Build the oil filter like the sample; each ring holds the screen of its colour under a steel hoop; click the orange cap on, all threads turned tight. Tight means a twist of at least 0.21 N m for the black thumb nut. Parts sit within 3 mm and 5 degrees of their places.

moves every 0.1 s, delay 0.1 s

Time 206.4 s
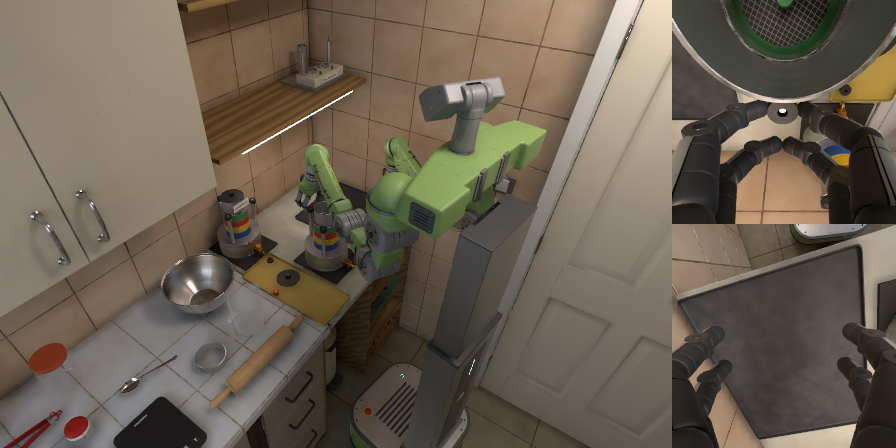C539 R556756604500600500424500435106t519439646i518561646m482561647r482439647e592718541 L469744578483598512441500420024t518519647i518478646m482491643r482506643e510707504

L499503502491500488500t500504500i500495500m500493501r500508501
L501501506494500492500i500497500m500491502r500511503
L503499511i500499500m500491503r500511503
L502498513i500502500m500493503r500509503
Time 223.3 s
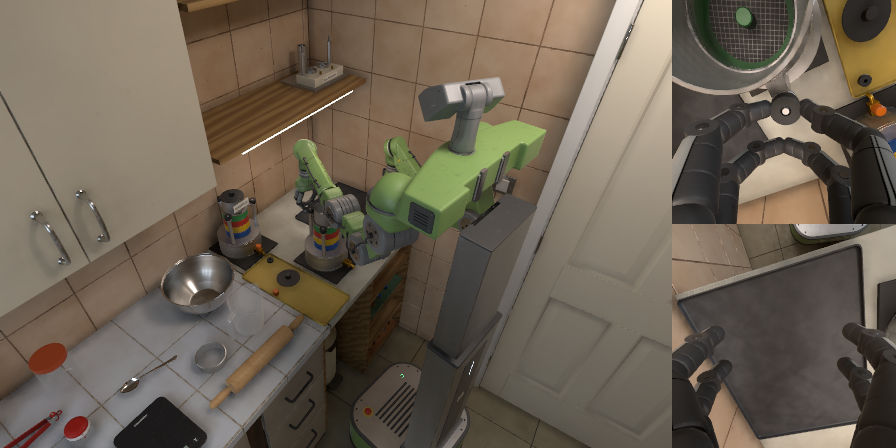C539 R556756604500600500424501435106t519439646i518561646m482561647r482439647e592719541 L471745580500600500408500461019t520518646i518483645m482495641r482505641e504700512

Li500498500
Lt500501500i500498500m500499500r500501500
Lt499501500i500498500m500499500r500502500
Lt499503499i500496500m500497500r500503500
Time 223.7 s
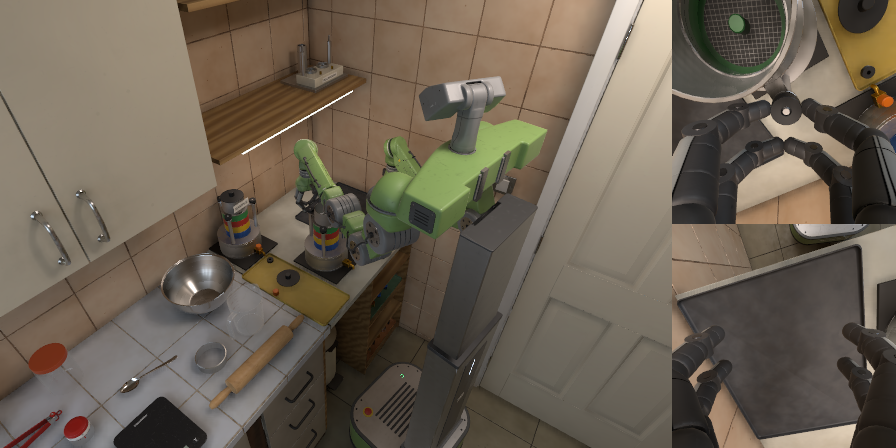C539 R556756604500600500424501435106t519439646i518561646m482561647r482439647e592719541 L471745581501600500407501464026t521522646i518480645m482493642r482508642e504700513

hold
Li500499500
Li500499500m500491502r500508502
Lt499499501i500499501m500488504r500511504
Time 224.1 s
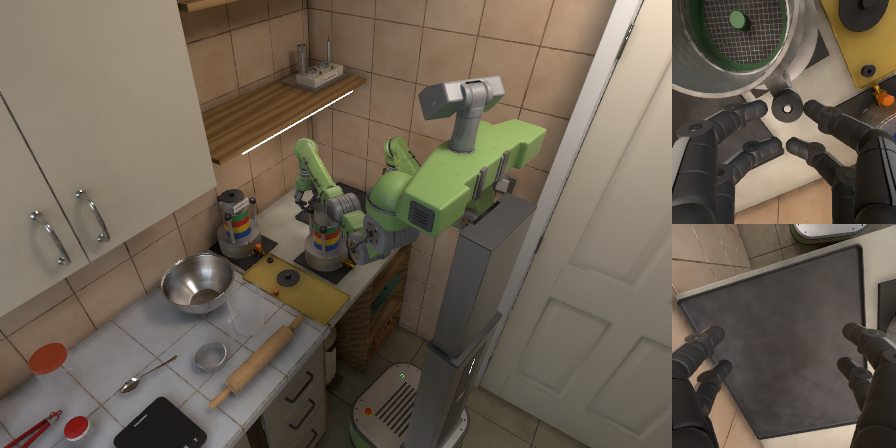C539 R556756604500600500424500435106t519439646i518561646m482561647r482439647e592719541 L471745581500600500407501464031t520525645i518477645m482490642r482510642e504700513

Lt499500501i500498501m500488504r500512504
L500499498m500491503r500508503
L500498498r500505501
L500497498m500497501r500503501
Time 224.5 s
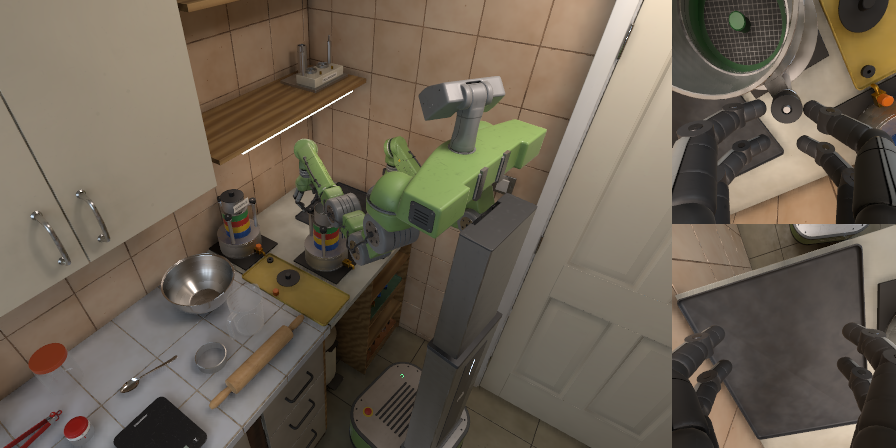C539 R556756604500600500424500435106t519439646i518561646m482561647r482439647e592719541 L471745581500600500407501464033t519525646i518476646m482477646r482522646e504700512

L500493498i500499500
L500487498
L499481498m500499500
L494479496501499501500t500501500i500499500m500498500r500502500
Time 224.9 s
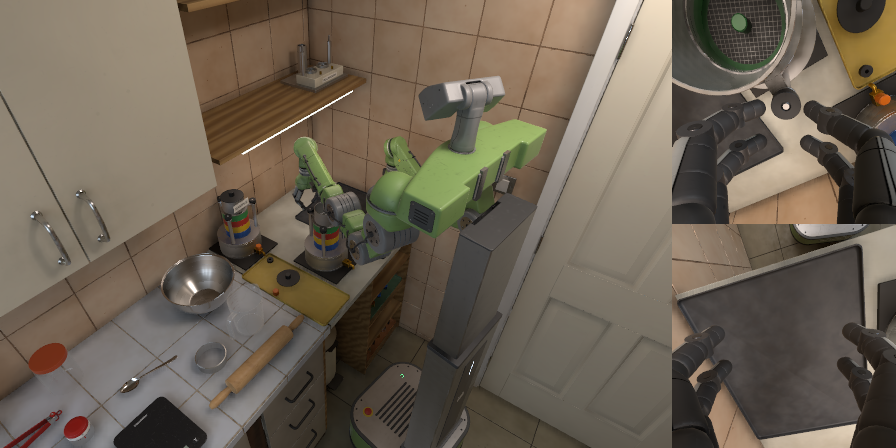C539 R556756604500600500424500435106t519439646i518561646m482561647r482439647e592719541 L471742581500600500407501464034t519525646i518475646m482476647r482525647e503697513

L483485490502497502500i500499500
L471497482504495504500
L463511475506492506500
L460522470507490507500
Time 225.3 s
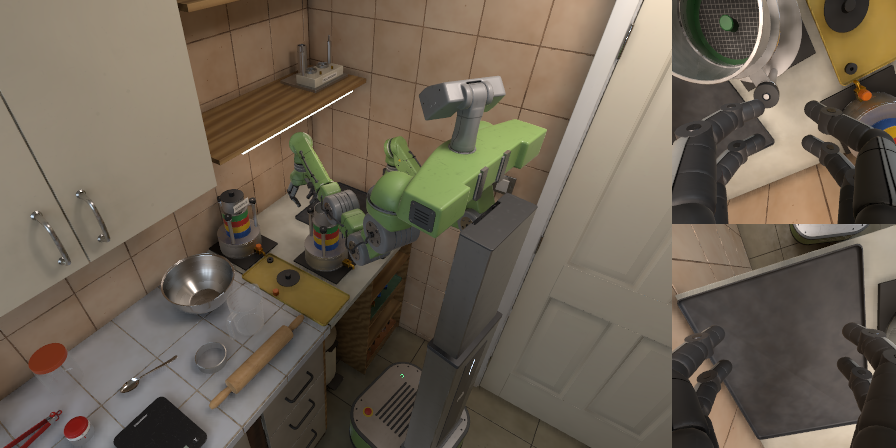C539 R556756605500600500424500435106t519439646i518561646m482561647r482439647e592719541 L462738576496600505409498459035t519526646i518474646m482474647r482526647e500700508

L462531468507488506500
L466536469507487506500
L470540473507487505500
L472544477506487503500
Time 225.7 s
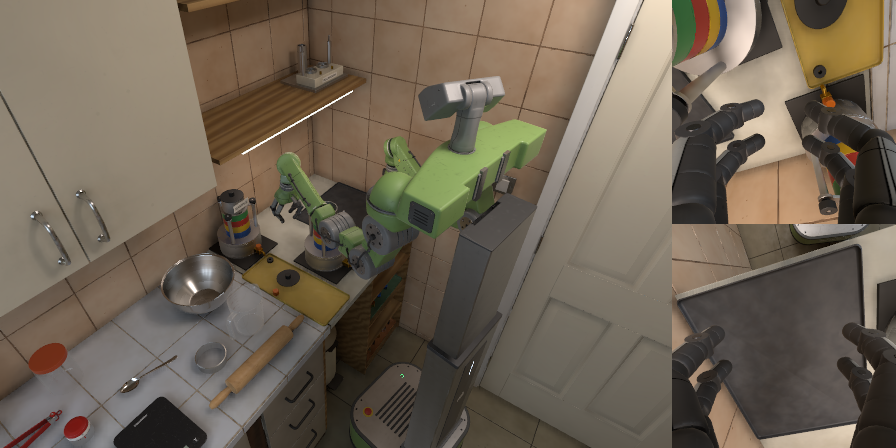C539 R556756604500600500424500435106t519439646i518561646m482561647r482439647e592719541 L446751564486598513418496443035t519526646i518474646m482474647r482526647e499716496

L473547482505487502500
L474549487504488501500
L475549494503489500500
L476547500502490499500
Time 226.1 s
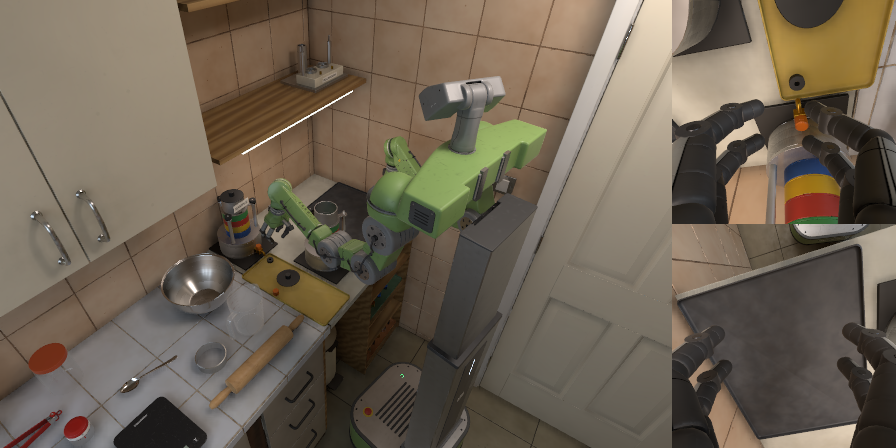C539 R556756604500600500424500435106t519439646i518561646m482561647r482439647e592719541 L436769558482597516428498430035t519526646i518474646m482474647r482526647e498724492

L480539505501493499500
L486529507500496500500
L493518505500498500500
L498509502
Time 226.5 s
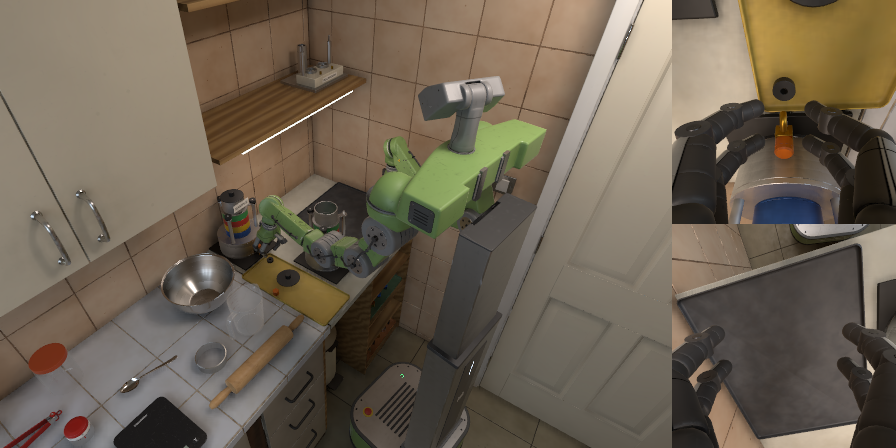C539 R556756604500600500424501435106t519439646i518561646m482561647r482439647e592719541 L426787560482597515436500423035t519526646i518474646m482474647r482526647e492724495

L500502500
hold
hold
hold
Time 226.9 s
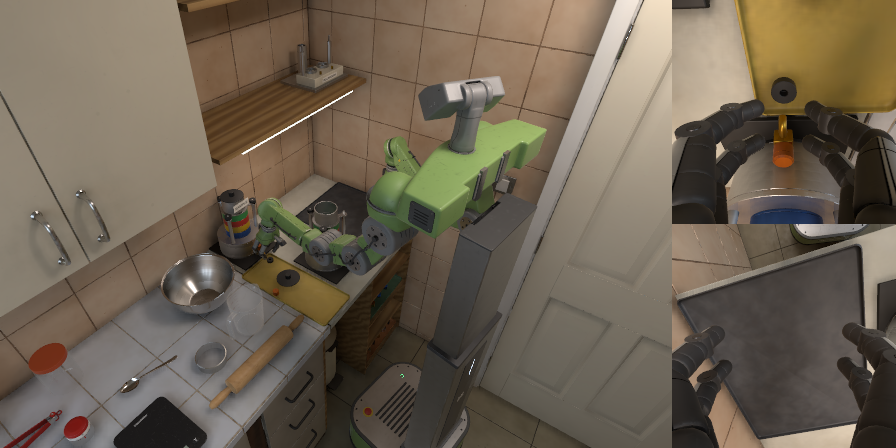C539 R556756604500600500424501435106t519439646i518561646m482561647r482439647e592719541 L426788560482597516437501423035t519526646i518474646m482474647r482526647e492724495

hold
hold
L501499500
hold
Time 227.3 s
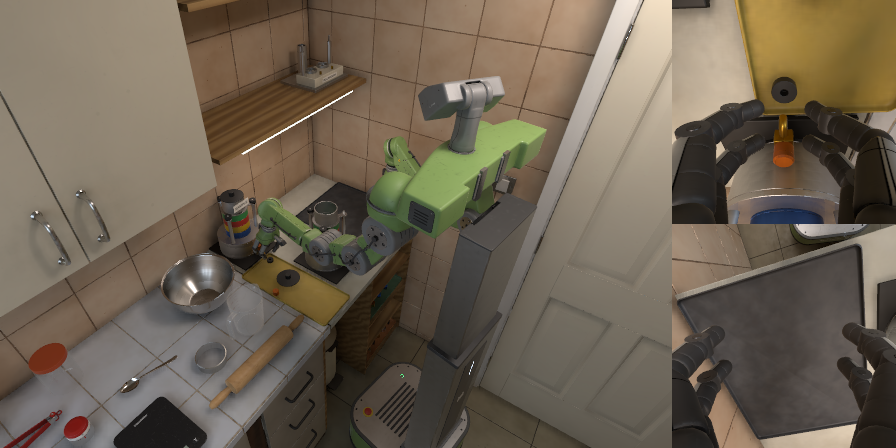C539 R556756604500600500424501435106t519439646i518561646m482561647r482439647e592719541 L426788561482597516437501423035t519526646i518474646m482474647r482526647e491724495

hold
hold
L501506499
L501512499
L501516499500500501500
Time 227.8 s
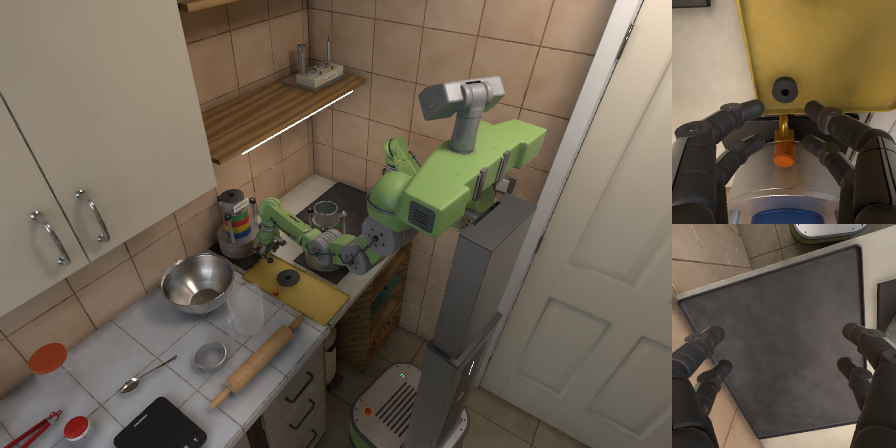C539 R556756604500600500424501435106t519439646i518561646m482561647r482439647e592719541 L426790561482597516437501423035t519526646i518474646m482474647r482526647e491724495

L500516499t500498500i500502500m500503500r500497500
L501513499t500496500i500505500m500505500r500495500
L501507499t500496500m500505500r500495500
L501502499t500496500i500505500m500505500r500495500
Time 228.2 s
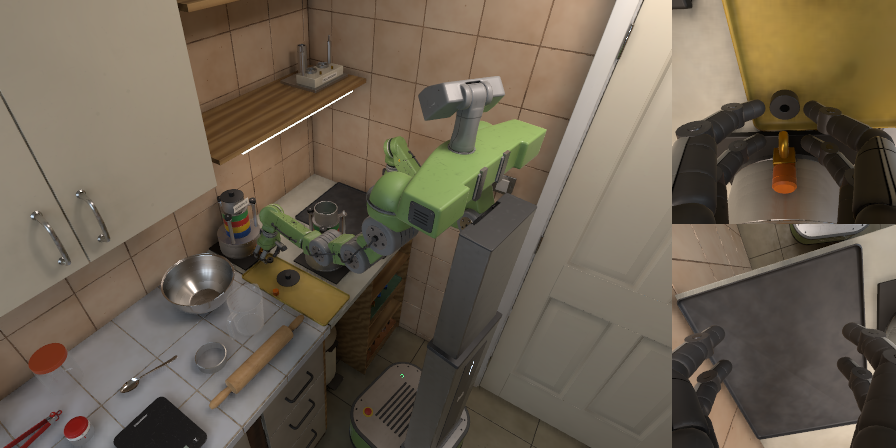C539 R556756604500600500424501435106t519439646i518561646m482561647r482439647e592719541 L426796561481597515437500423032t519524646i518476646m482476647r482524647e491725496

L501500499t499500500i500501500m500502500r500498500
Lt500492498i500512496m500512496r500488496
Lt500483494i500524490m500525490r500476490
L501498499t500477490i500532484m500531484r500469484
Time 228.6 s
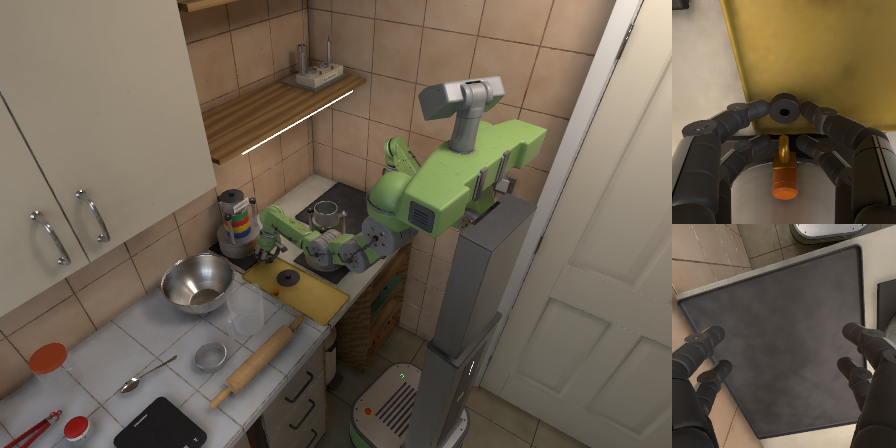C539 R556756604500600500424501435106t519439646i518561646m482561647r482439647e592719541 L426797561481597516437500423024t518520646i518481646m482482646r482519646e491725496

L501493499t500480491i500528487m500520490r500480490
L501486499t500485494i500522491m500512495r500487495
L501475498t500488495i500517493m500507497r500492497
L503464497500502501500t500486495i500520492m500506497r500493497
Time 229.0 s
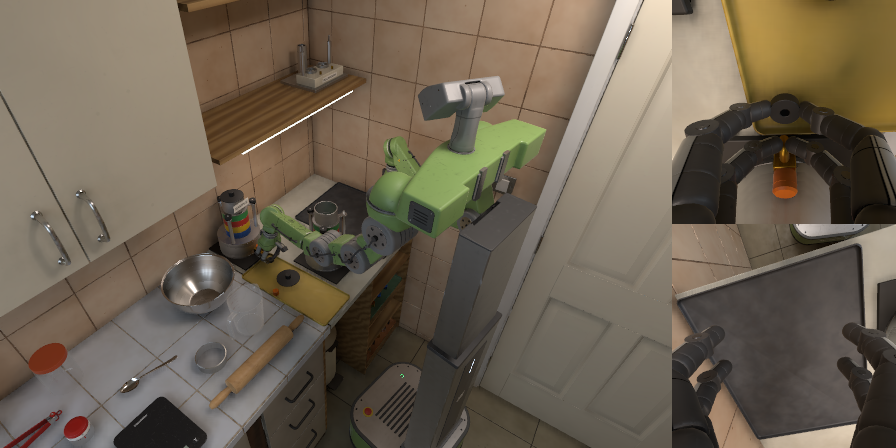C539 R556756604500600500424501435106t519439646i518561646m482561647r482439647e592719541 L427796560482597515437500423020t518518646i518483645m482493642r482508643e492725495

L511459493499506500500t500482492i500526488m500513493r500487493
L518453491498510500500
L523450491497514499500t500479491i500528487m500515492r500484492
L526450494496517499500
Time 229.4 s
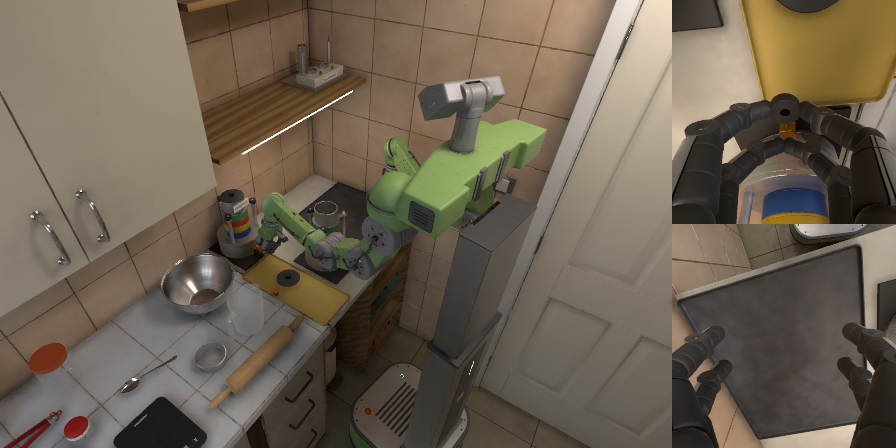C539 R556756604500600500424501435106t519439646i518561646m482561647r482439647e592719541 L430779558482597516431499428020t518518646i518483645m482495641r482506642e495726492

L528451498496520499500
L529452502496522499500t500481492i500527488m500514493r500486493
L531453505496525498500
L533454507496527498500t500482493i500526489m500513494r500488494
